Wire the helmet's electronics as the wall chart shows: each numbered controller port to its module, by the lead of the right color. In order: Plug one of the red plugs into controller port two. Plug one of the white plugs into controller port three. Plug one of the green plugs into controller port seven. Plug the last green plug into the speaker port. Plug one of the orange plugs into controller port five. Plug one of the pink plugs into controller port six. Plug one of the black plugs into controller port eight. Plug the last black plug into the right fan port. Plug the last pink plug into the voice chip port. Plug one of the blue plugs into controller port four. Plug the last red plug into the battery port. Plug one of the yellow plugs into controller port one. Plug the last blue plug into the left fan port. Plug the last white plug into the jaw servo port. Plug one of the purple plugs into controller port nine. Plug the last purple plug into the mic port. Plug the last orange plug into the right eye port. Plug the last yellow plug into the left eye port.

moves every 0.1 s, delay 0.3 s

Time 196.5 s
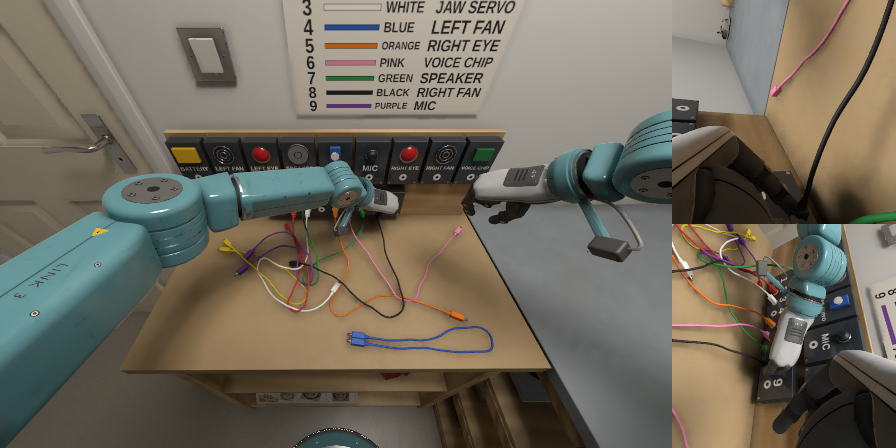C546 R568570326524591535417500556012t515528624i516566625m506543574e632530251 L528605364498581559400500497000t516463624i516440626m506464572e446548298 E500546

Lt501507500i500495500m500499501
Lt500507500i500494499m500496501
Li500497499
Lm500497499
Li500501500m500498500
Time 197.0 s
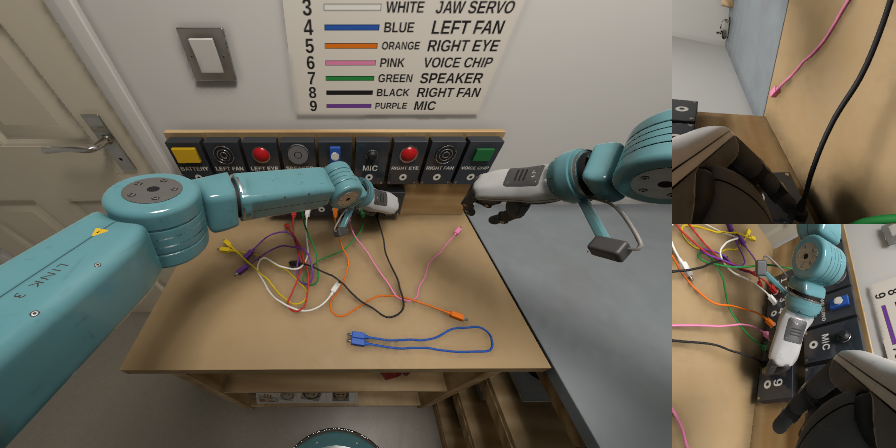C546 R568570326524591535417500556012t515528624i516566625m506543574e632530251 L528605364498581558400500497003t516468624i516436626m506463572e446548298 E500546

hold
L500498498m500498501
L500490493
L498480487
L487467480499498500500m500499501e475474504
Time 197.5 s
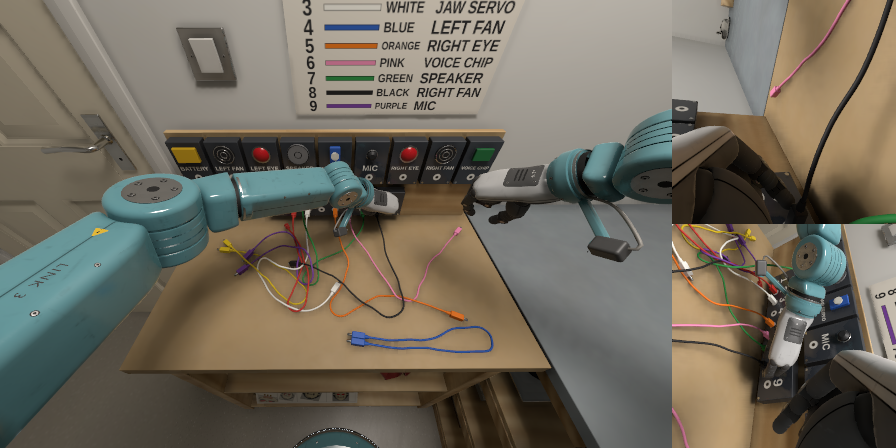C546 R568570326524591535417500556012t515528624i516566625m506543574e632530251 L528605364498581558400500497010t515471624i516434625m506459572e446547299 E500546

L475457474497495500500
L463453475495493500500m500499501
L455455478493491500500m500499501
L448462480492490499500
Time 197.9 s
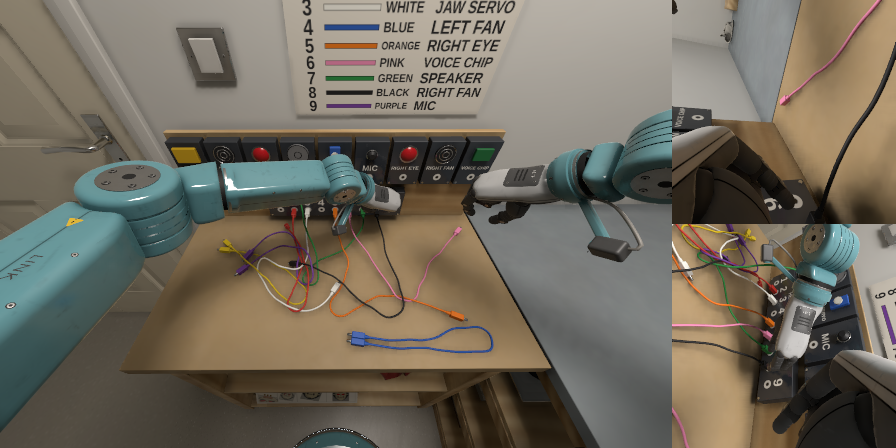C546 R567570326524591535417500556012t515528624i516566625m506543574e632530251 L524594357497582558400500495011t515472624i516434625m506458573e435538299 E500546

L444472480492490499500e450480484
L441490480492489499500e450489480
L439508481492489499500e451502477
L443520483492489499500e454509475
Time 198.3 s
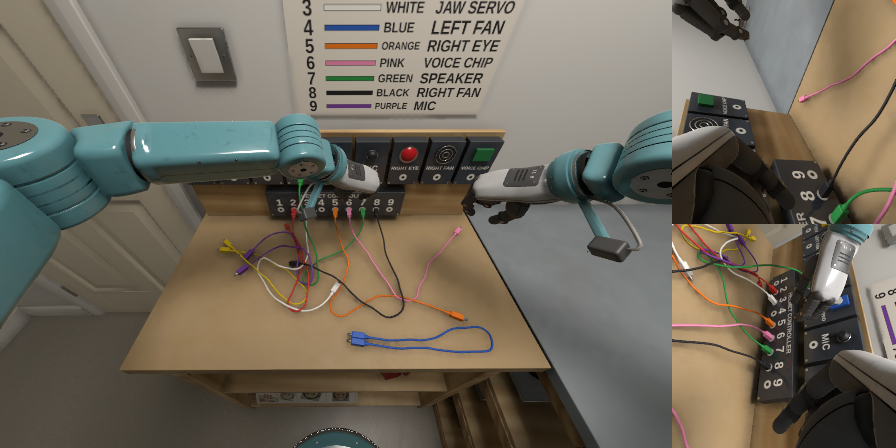C546 R568570326524591535417500556012t515528624i516566625m506543574e632531251 L504577347491586550402501482011t515472624i516434625m506457574e414528295 E500546

L450524486493490498500e462511476
L464519490495493499500
L477513493496496500500
L489506497498498500500
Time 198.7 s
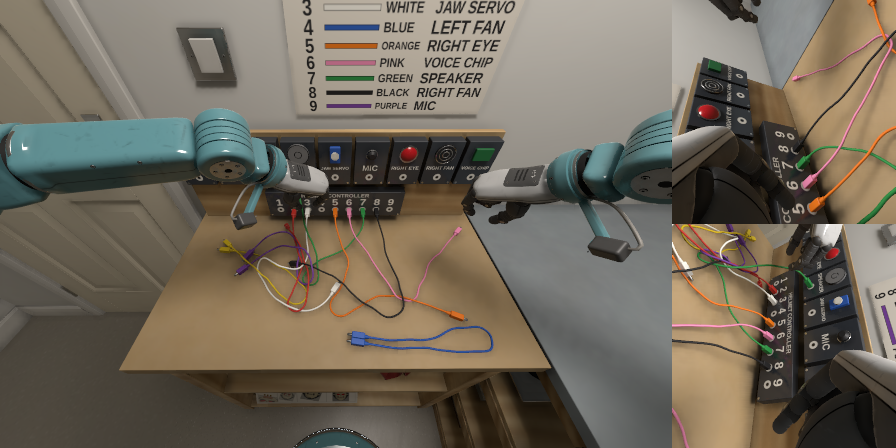C546 R568570326524591535417500556012t515528624i516566625m506543574e632531251 L480581339487591539406500466011t515472624i516434625m506457574e395530284 E500546

hold
L500500500
hold
L499500500
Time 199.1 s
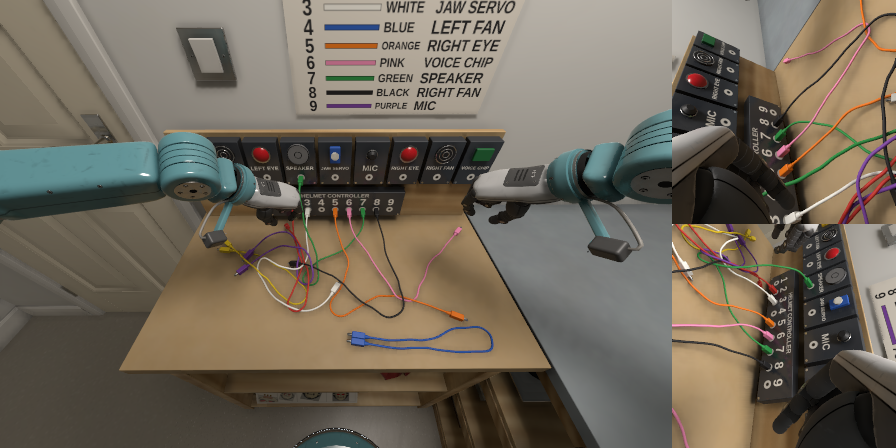C546 R568570326524591535417500556012t515528624i516566625m506543574e632530251 L471585336486593534408500461011t515472624i516434625m506457574e390532281 E500546

L490503502502497501500
L478508505504493502500
L461514508506489503500
L447519512508485505500
L440521513510482506500
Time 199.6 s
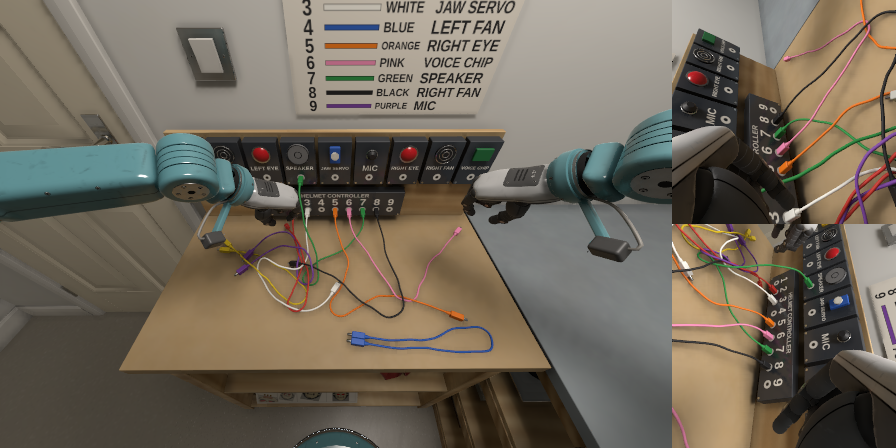C546 R567570326524591535417500556012t515528624i516566625m506543574e632530251 L468586337483592536409500458011t515472624i516434625m506457574e388533279 E500546

L440522513510482507500e483513478
L444522513508484507500e488510483
L452523511507486507500e492510488
L470522507504491505500
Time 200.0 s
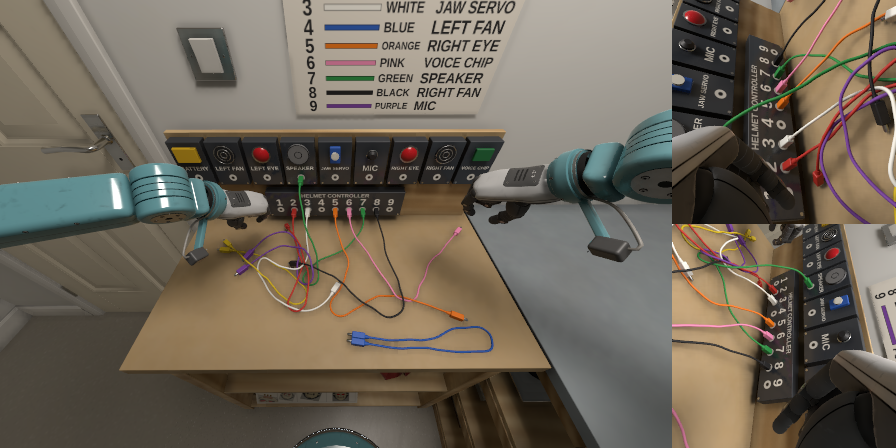C546 R568570326524591535417500556012t515528624i516566625m506543574e632530251 L445594342468586541421500439011t515472624i516434625m506457574e380539269 E500546

L487518503502496502500
L498510501
L500504500
hold
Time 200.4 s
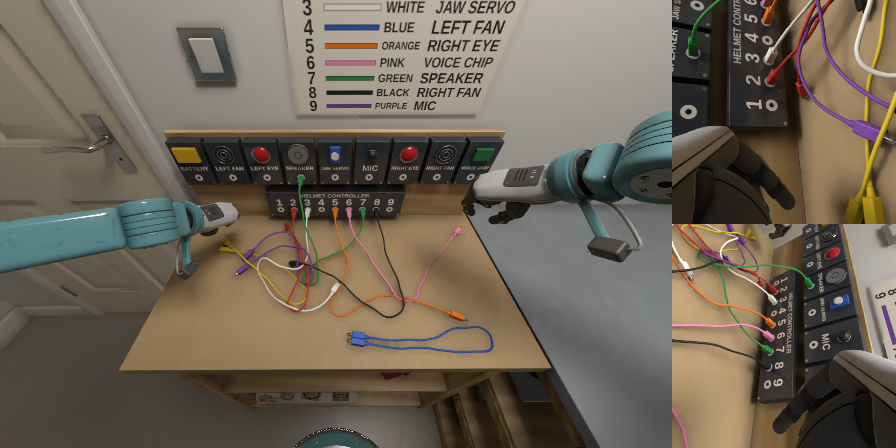C546 R568570326524591535417500556012t515528624i516566625m506543574e632530251 L428603346455579541432500426011t515472624i516434625m506457574e378543266 E500546

hold
L497506506500497500500
L494512512500495500500
L496515510
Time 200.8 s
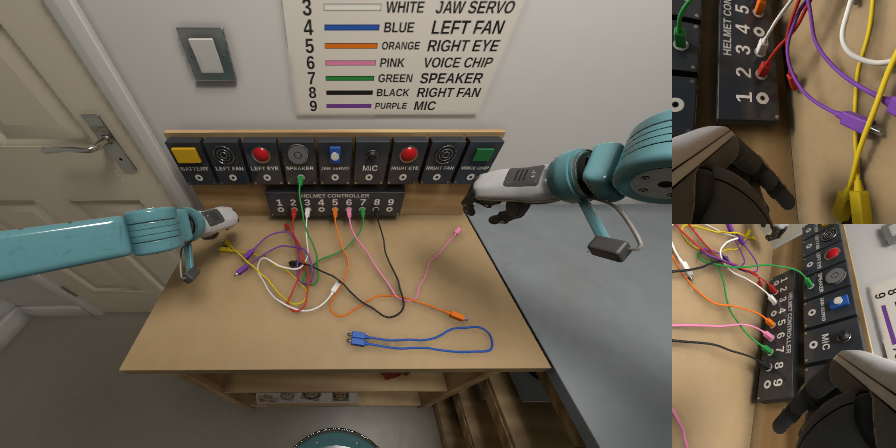C546 R568570326524591535417500556012t515528624i516566625m506543574e632530251 L427605346455579541433500426011t515472624i516434625m506457574e378543266 E500546

L499514504
L500515500
L500514500
L500512500
